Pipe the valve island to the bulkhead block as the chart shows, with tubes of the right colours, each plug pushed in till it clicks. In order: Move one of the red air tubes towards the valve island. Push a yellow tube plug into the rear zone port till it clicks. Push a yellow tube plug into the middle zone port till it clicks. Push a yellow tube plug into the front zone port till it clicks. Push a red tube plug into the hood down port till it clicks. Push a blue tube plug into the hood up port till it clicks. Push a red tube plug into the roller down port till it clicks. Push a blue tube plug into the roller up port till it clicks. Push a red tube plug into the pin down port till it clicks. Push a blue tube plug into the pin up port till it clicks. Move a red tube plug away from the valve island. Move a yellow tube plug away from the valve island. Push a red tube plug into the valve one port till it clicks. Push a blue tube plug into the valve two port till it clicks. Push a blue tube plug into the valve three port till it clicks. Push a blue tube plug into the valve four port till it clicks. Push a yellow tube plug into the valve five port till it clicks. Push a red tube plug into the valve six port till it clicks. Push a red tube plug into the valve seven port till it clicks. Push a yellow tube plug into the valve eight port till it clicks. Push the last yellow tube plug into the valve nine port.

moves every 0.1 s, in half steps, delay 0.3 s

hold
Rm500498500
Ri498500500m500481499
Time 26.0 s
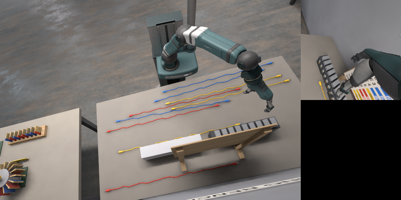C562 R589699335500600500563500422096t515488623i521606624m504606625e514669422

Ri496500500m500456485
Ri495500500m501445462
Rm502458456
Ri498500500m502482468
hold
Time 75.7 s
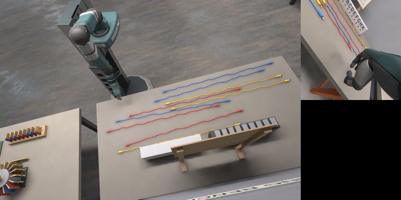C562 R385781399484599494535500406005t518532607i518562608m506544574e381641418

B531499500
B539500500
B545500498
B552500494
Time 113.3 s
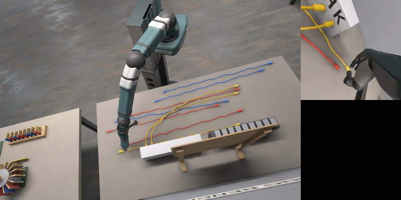C562 R401779306458590510508515401006t518532606i518562608m507543574e449667387

R482504492490514494500
R488504495494508497500
R494500497496504500500
R498500501
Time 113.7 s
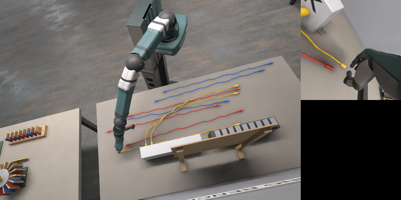C562 R394780303466594506490503401006t518532606i518562608m507543574e447674388

hold
hold
B499500501
B493500506
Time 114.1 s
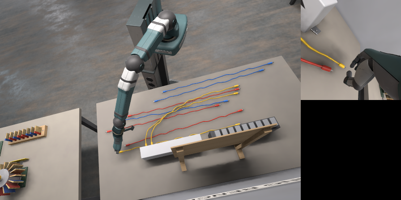C562 R392781302468594504486500401006t518532606i518562608m507543574e446676388

B482500515
B468499526
R498500501 B456499535
B447498542
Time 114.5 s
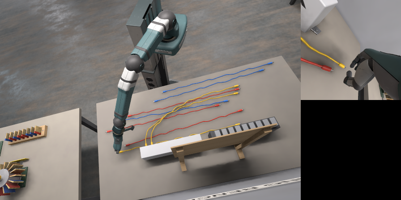C562 R392781302467594504487500401006t518532606i518562608m507543574e445675389

B441497547
B438497550
B437497548
B440497546
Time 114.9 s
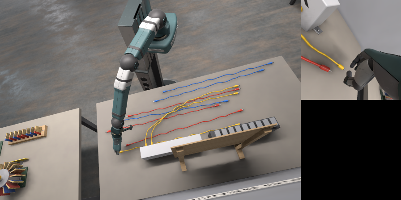C562 R392781300467594501496500400006t518532606i518562608m507543574e436675391

B446498541
B456499533
B467499525
R502500499 B480499516
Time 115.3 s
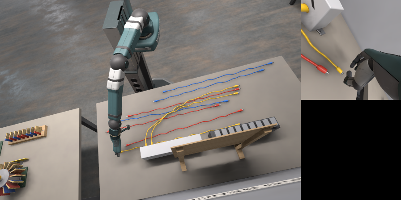C562 R392781297468594496511500401006t518532606i518562608m507543574e422675393

R500500500
hold
R503500501
hold
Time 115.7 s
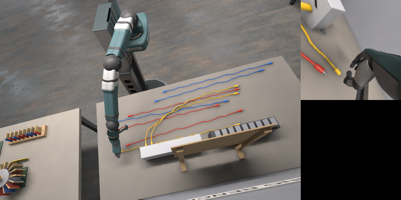C562 R391781295468595493519500402006t518532606i518562608m507543574e414675393

hold
R508516502
R519534506501500497500
R523544505
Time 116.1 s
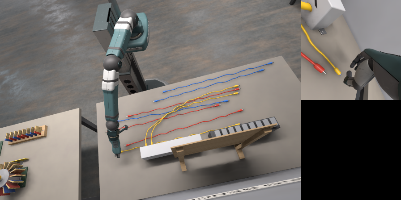C562 R391781295468594494519500402006t518532606i518562608m507543574e414676393

R520544503501500497500
R513540502
R505534502
R503526501
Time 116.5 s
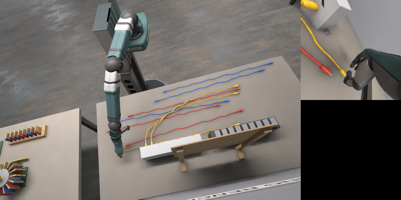C562 R394787295469595494519500402006t518532606i518562608m507543574e415680393

R500518500
R500512500
R500510500
R503506501
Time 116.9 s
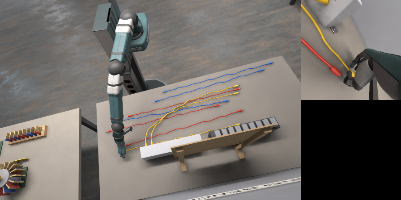C562 R395794296470595494519500402006t518532606i518562608m507543574e416688394

R505504502499500498500
R505506502
R503508501
Ri500501501
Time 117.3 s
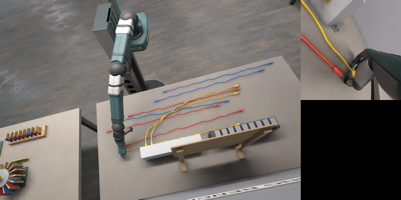C562 R395796296470595494519500402005t518532606i518561607m507543574e416690394

hold
Rt500504500i500496501
Rt500505500
hold
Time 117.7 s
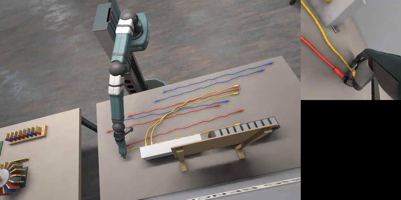C562 R396796296470595494519499402005t517532606i518561607m507543574e416691394

Ri500496500
Ri500496501
Rt500497500i500496501
Ri500496501
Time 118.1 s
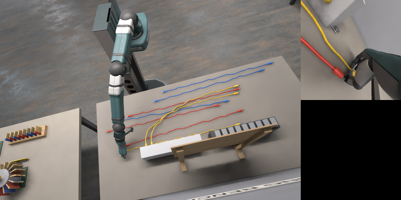C562 R396796295470595493519499402000t517536606i518558607m507543574e416691394

Ri500496500
Ri500496500
Ri500496500
hold
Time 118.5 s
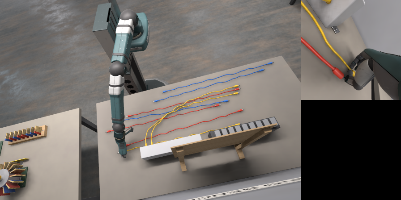C562 R396796295470595493519499402000t517535606i519554607m507543574e416691394

Ri500496500
hold
hold
Rt500502499i500499499
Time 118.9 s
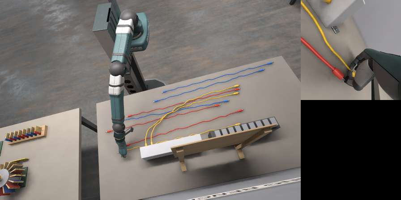C562 R396796295470595493519499402000t517533606i519552607m507543574e416691394

Rt501506497i501496497m500500498
Rt501509496i501493496m500500497
Ri502492496m500500497
Rt501508496m500500497
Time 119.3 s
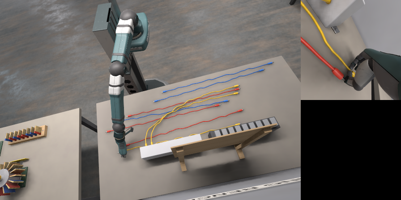C562 R396796295470595493519499402000t517533606i519551608m507543574e416691394

Rm500500497
Rm500500497
Rm500500497
Rm500500497
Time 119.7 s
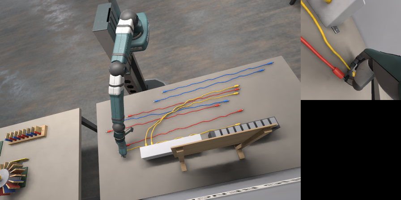C562 R396796295470595493519499402000t518535606i519552607m507543571e416691394

Rt501512494i502488493m500500497
Rt502513493i503487492m500500497
R498504505t502514493m500500497
R498498505m500501498
R499488507503498501500
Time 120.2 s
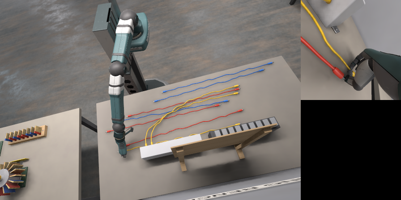C562 R396796295470595493519499402000t518535606i519551607m507544566e416691394

R501474511i503487492m500501499
R507462521503494505500t501511494i502490494
R513452536507488508500t500507497i501493497
R520446553510484510500t501508496i502493496
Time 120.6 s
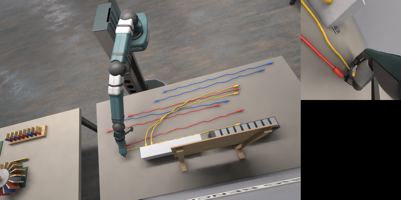C562 R396795296470595494519500402000t518535606i519551607m507544563e416688394

R527444570514478513500t501510495i502491495
R532450576515474515500t501511494i502490493
R538458573515472515500t501513493i502489492
R540470565517470514500t502514492i503487491
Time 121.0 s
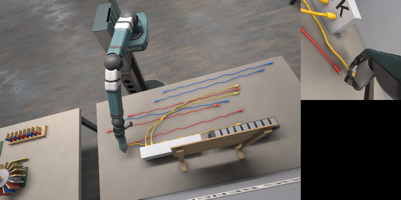C562 R399786303465594495527505404000t518535607i519551608m507545563e417670393

R541478555517468514500t502515491i503486490
R544484547515468515500
R545490541514468513500
R547494536514468513500t501514493i502488492
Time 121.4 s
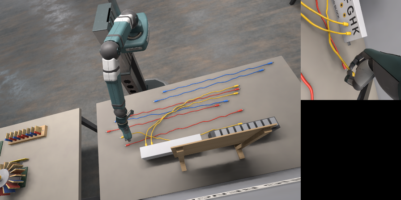C562 R406777319456590496544518412000t518535607i520551608m507545563e421652396

R548496533513468511500t501512494i502489493
R549498530511468512500t501511495i502490494
R548500529511466512500t501508496i501493496
R548500526511466512500
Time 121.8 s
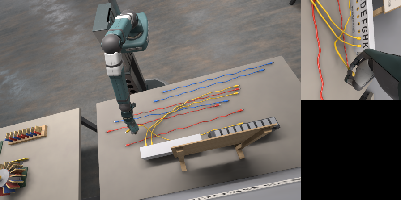C562 R415774328449585493562531428000t518535606i519551607m507545563e426645398

R548502526510468510500
R547504524510468510500
R546504521510466510500
R545504516510466510500
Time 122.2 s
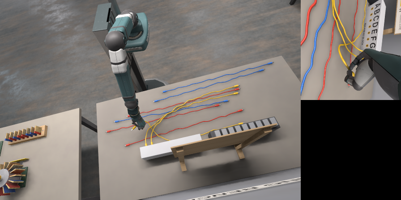C562 R425774334444582486574542448000t518535607i519551608m507545563e432642398

R547506515509466509500
R547508511509466509500
R545510507509466509500
R542514498509468509500
